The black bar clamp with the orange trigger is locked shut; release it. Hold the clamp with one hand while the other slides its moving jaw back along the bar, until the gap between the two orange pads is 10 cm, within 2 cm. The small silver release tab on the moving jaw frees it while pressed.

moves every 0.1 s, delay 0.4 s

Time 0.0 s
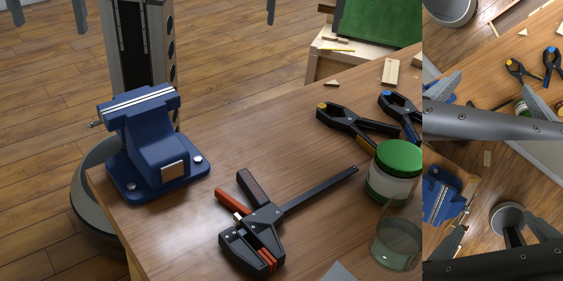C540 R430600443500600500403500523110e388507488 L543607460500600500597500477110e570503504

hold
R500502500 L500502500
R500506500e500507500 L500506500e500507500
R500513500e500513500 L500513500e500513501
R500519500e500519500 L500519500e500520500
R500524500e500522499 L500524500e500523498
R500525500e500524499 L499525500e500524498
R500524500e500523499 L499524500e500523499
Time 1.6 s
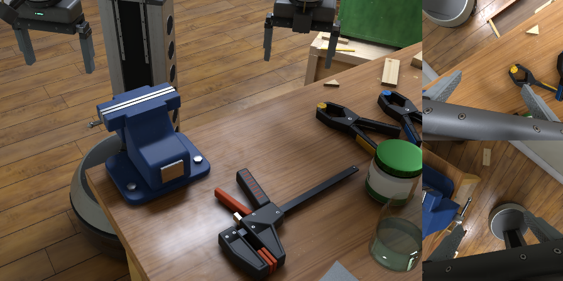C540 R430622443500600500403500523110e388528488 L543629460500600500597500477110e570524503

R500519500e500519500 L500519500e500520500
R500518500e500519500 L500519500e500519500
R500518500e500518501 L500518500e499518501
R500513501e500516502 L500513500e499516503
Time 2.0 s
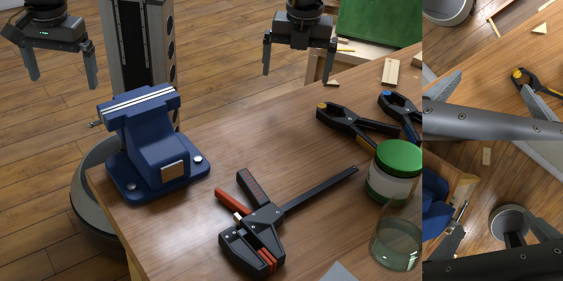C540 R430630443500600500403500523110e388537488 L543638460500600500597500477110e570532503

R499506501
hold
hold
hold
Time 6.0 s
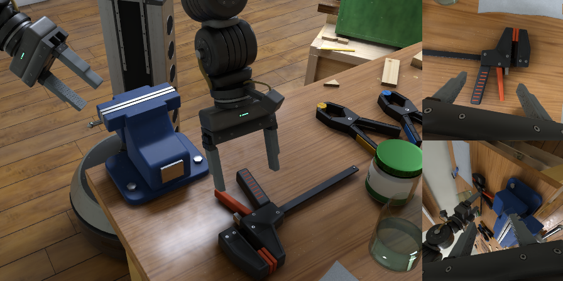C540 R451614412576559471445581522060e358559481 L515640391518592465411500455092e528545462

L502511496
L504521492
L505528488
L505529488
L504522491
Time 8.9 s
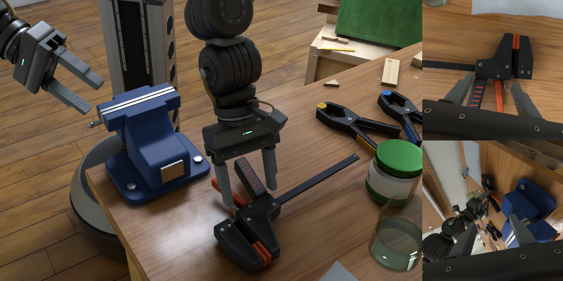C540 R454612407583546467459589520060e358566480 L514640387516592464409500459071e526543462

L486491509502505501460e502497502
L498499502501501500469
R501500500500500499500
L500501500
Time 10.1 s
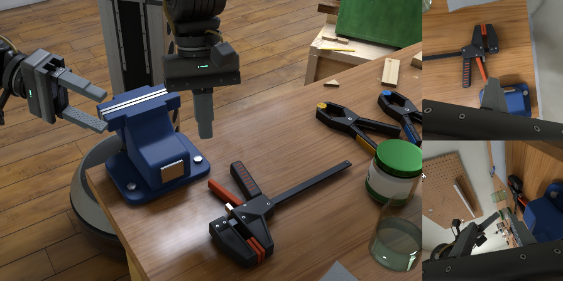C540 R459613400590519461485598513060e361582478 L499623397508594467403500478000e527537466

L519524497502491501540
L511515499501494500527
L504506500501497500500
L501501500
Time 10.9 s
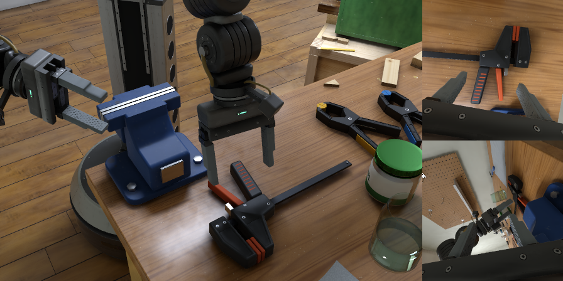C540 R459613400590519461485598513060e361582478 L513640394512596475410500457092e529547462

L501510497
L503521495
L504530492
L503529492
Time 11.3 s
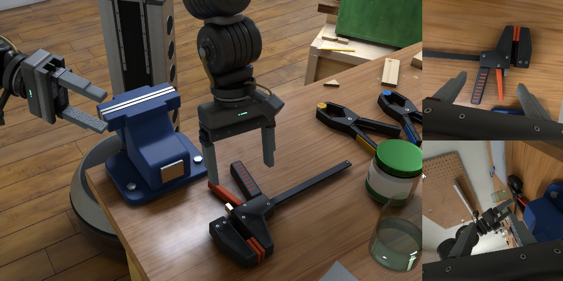C540 R459613400590519461485598513060e361582478 L513640394512596475409500458092e530548462

L503522494
L501512497
L501505499499500500460e497500499
L500502500500500500460
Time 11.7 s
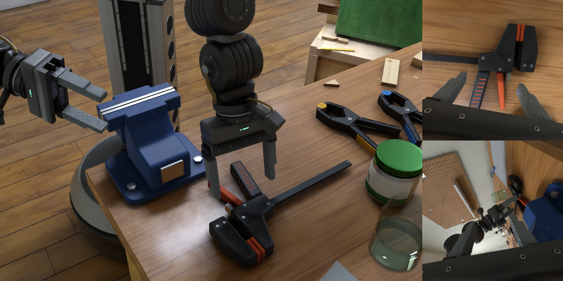C540 R459613400590519461485598513060e361582478 L514650391512596475409500458092e528555459

L500501500500500500460
hold
L500500500500500500460
L500500501500500500490
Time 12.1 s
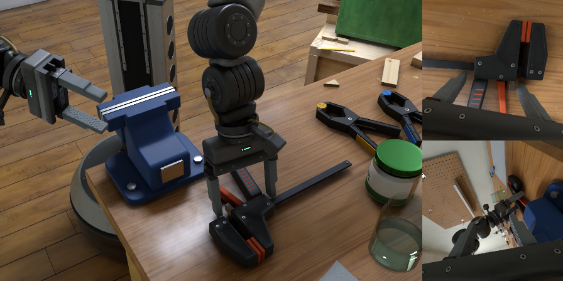C540 R459613400590519461485598513060e361582478 L515655390512596475409500458092e526556458

L500500501500500500490
L500500501500500500490
hold
hold
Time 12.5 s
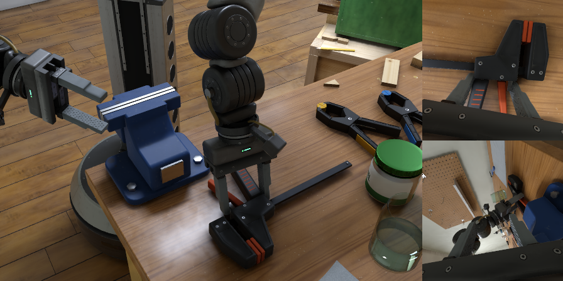C540 R459613400590519461485598513060e361582478 L515655390512596475409500458066e526556458

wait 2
R500500500 L500497500
R500500499500500499500 L500493500
R501501499499500498500 L498481501
R501501499499501498500 L494469502500501500500
R501501499498501497500 L487455505500504500500
R500501498498501496500 L481448510500507500500
R501503497498501496500e507511500 L474447513501511501500
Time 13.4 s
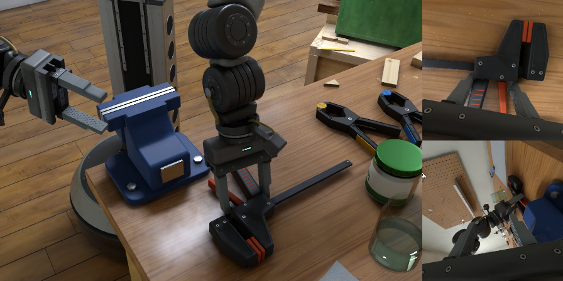C540 R459613399590518461486598513060e361583478 L515654390512596476409500458066e526554458

R501503497498501496500 L469451515502514501500e497472513
R502502497498501496500 L464458517503516501500e497481509
R502502498498501496500 L461465519503516501500e498488506
R501500498498500496500 L462474519503515501500e498494502
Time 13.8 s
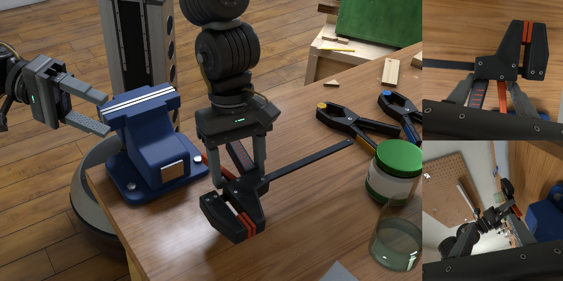C540 R460614398590513459491599511060e363587478 L509636393510596475407500464066e525541463

R501501499499500497500 L466483517502513501500e497500499
L475492512502509501500e498503498
R501500499499501499500 L484497507501505501500e499504497
L492499503e500502499
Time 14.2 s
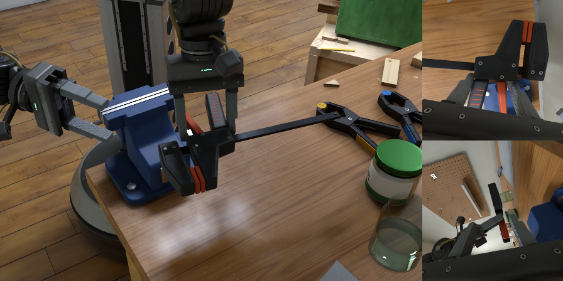C540 R460615397590507458496600509060e365592478 L495620399503597478401500485066e524535466

hold
hold
R499499501
L500498501
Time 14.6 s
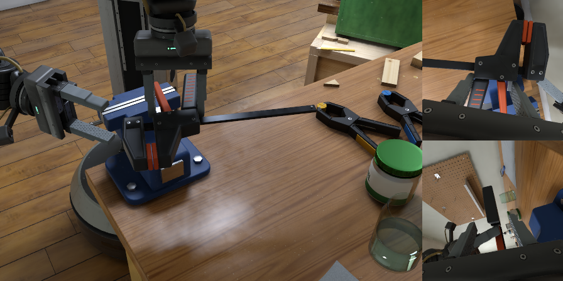C540 R461615396590504457499600508060e366593479 L485617404500598480400499497066e523536465

R503500499
R509501496
R518502491
R527501487
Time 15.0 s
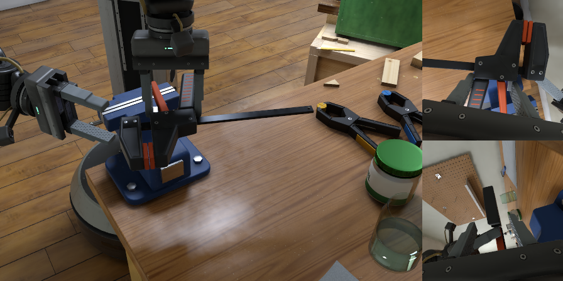C540 R461615396590504457499600508060e366593479 L485617404500598480400499497066e523536465

R526501488 L500499500
R516501493
R506500497500500499460
R501499499500500499460
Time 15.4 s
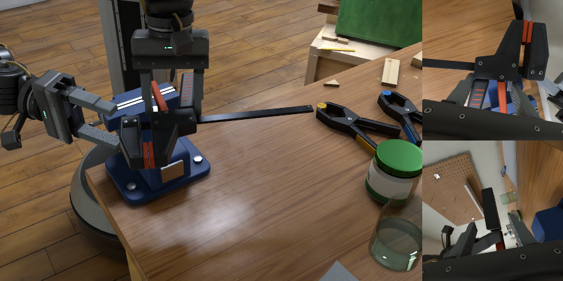C540 R467616393590504458499600507060e378598480 L485617404500598480400499497066e523536465

R500500500500500500460
R500499500500500500460
R500499500500500500460
R500499501500501500471
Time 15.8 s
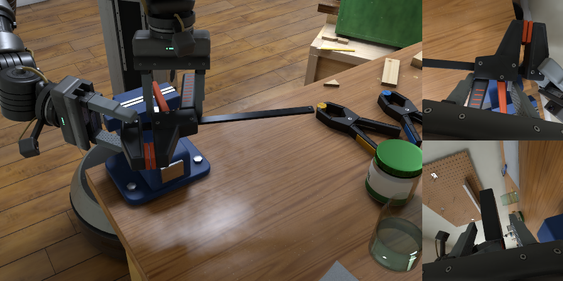C540 R472617391591504458499600508058e389602483 L485617404500598480400499497066e523536465

hold
R499499500500500500500
hold
hold
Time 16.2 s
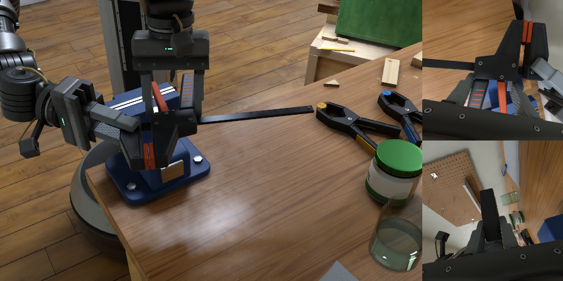C540 R472616391590504458499600508026e389601482 L485617404500598480400499497066e523537465

hold
R499500501
hold
hold
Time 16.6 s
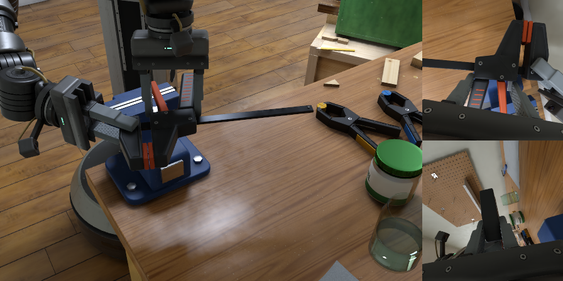C540 R472616391591504458499600508026e390601483 L485617404500598480400499497066e523536465

hold
hold
L504498501
L510498502
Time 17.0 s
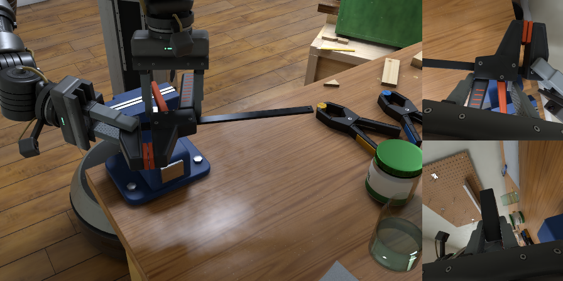C540 R472616391590504458499600508026e389601482 L485617404500598480400499497066e523536465

L521498503
L533498504
L546498506499499500500
L553498507
L550498507
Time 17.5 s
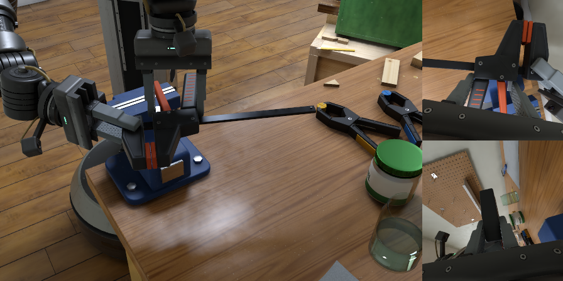C540 R474616391590504457499600508026e390601483 L488617404499598480400499498066e526536466

L543498507e530506514
L532498505
L522499504
L514499503
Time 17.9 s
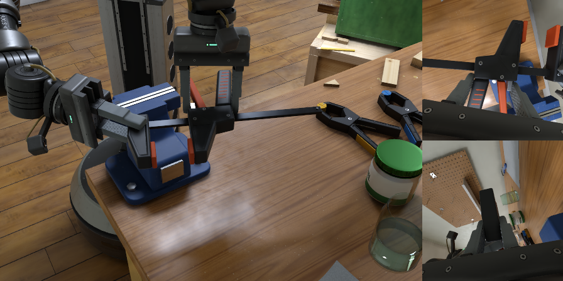C540 R475616392590505457499600508026e390601483 L504617407499598480400498499066e538537472

hold
R490500497
hold
hold
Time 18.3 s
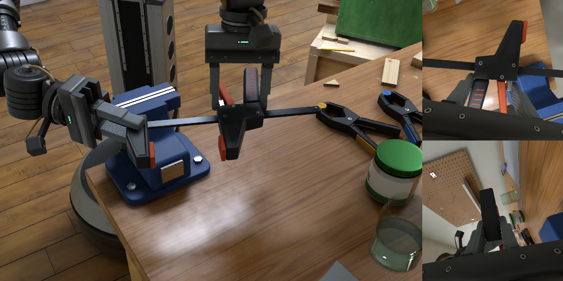C540 R474616392591504458499600508026e390601483 L512617408499598480400499499066e543538475

hold
R491500497499501500540
R490500498499501500540
R490500498499501500540
R496499502500499500540 L500498500
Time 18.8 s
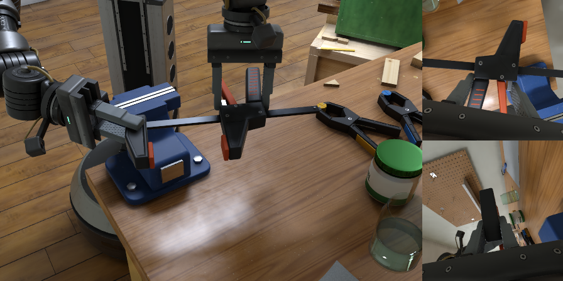C540 R474616392591504458499600508026e391601483 L512617408499598480400499499066e544538475

R495498503500499500540 L504499498499498501500
R491498505500500500540 L510500496499496501500
R481499510500500500530 L518505493498492501500
R472498514 L524511491497488502500
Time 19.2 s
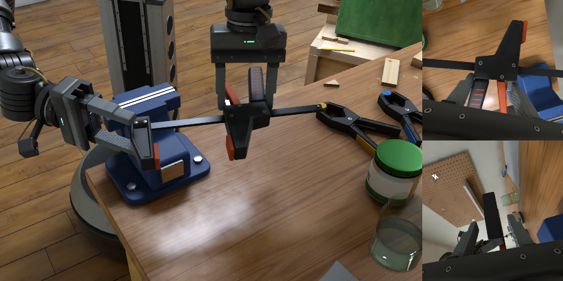C540 R471616391590504457499600508066e387601482 L514617408500598480400500497066e544538475

R467498516 L530521489496484502500
R470498516 L532530488496482501500
R478498513 L532540489496482501500
R486499508 L529547490496484501500
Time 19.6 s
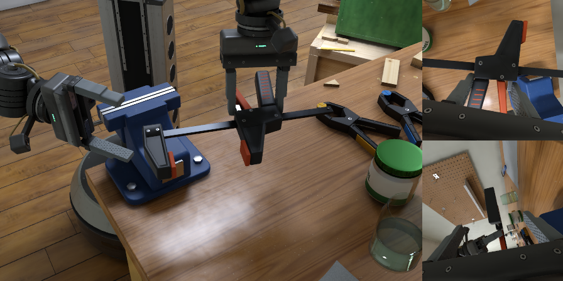C540 R464616394590504457499600508110e372596479 L521619406501598478401498486066e546541475

R493499504 L523552492497488501500e502522491
L517552494498492501500e497518490
L509542497498496501500e495513491
L503529499e495508493
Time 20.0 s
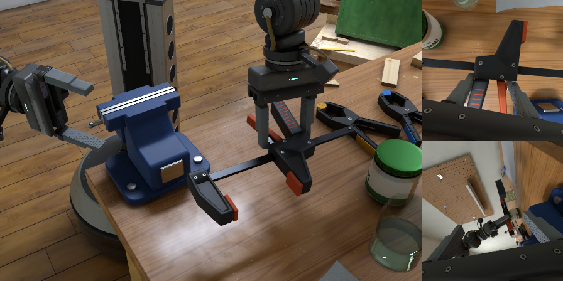C540 R454615399590504457499600508110e358591479 L534635401506597475408496462066e550550474

L500515500e497504496
L500505501e500503498
R500500501 L499502501e501503499
Le502503500
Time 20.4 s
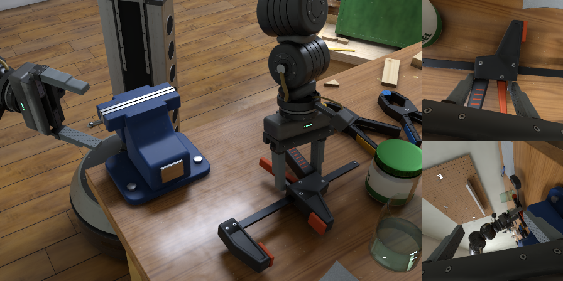C540 R454616399590504458499600508110e357591479 L539653399508596475411495454066e548556470

hold
hold
L500499500499500501500
hold
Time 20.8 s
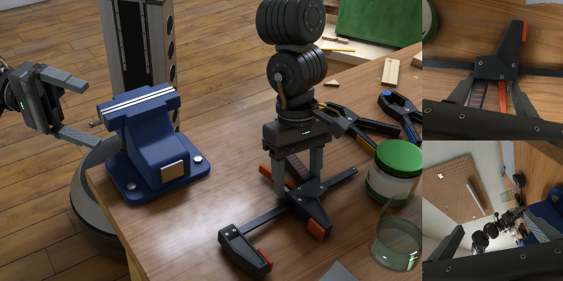C540 R454615400591504458499600508110e357591479 L539655399509596474411496454066e548556469

hold
hold
L500500500500500500526
hold
L500500500500500500500
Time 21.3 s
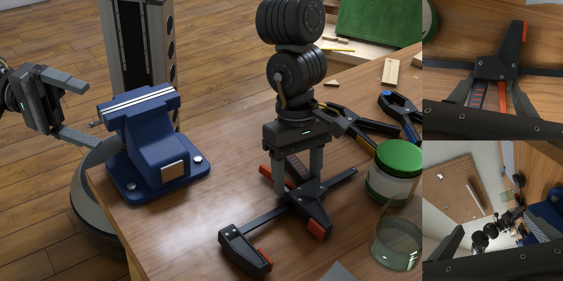C540 R454615399591504458499600508110e357591479 L539655399509596473411495454066e548556469

hold
hold
hold
hold
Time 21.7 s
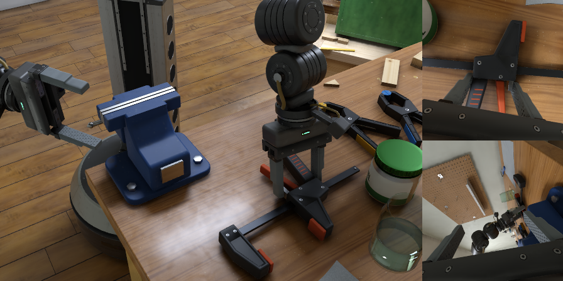C540 R454615399591504458499600508110e357591479 L539655399509596474411496454084e548556469

L499498501
L498494503500500501500
L498481507
L497466510500500500518
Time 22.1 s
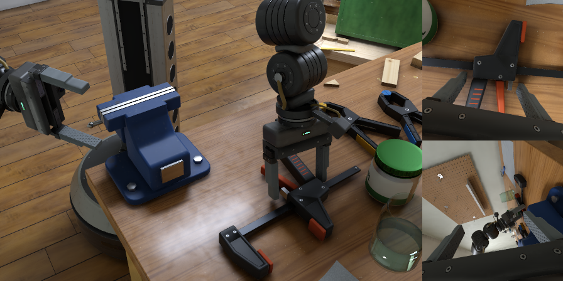C540 R454615400591504458499600508110e358591479 L539655399509596474411496454092e548556469

L496456512
L496454513501500500500
L497462511
L498476507
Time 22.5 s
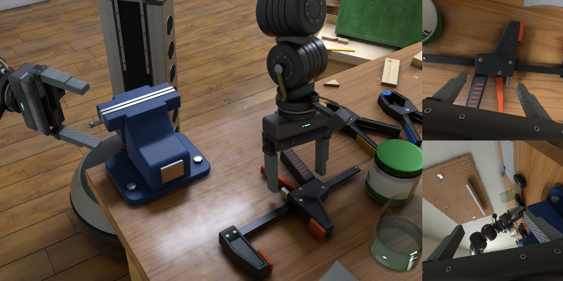C540 R454616399591504458499600508110e358591479 L538647401508596473411495455092e550552472

L499488503
hold
hold
hold
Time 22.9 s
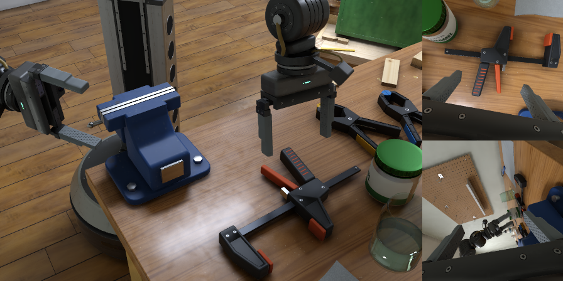C540 R454615400591504458499600508110e358591479 L537632406508596474411495455110e551543478

hold
hold
hold
hold
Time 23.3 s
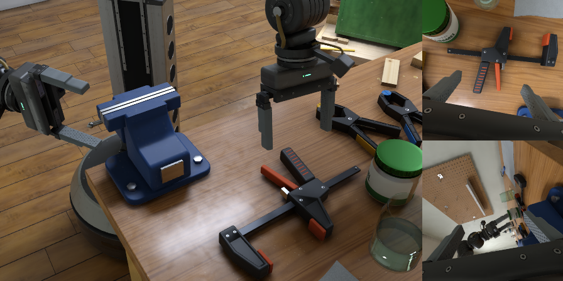C540 R454615400591504458499600508110e358591479 L537631406508596474411495455110e551542478

hold
hold
hold
hold
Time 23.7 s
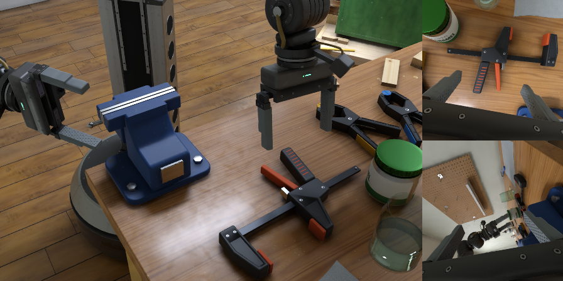C540 R454615399591504458499600508110e357591479 L537631406508596474411495455110e551542478

hold
hold
hold
hold
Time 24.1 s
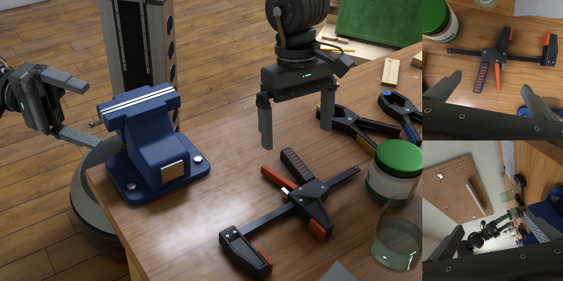C540 R454615400591504458499600508110e357591479 L537631406508596474411495455110e551542478

done
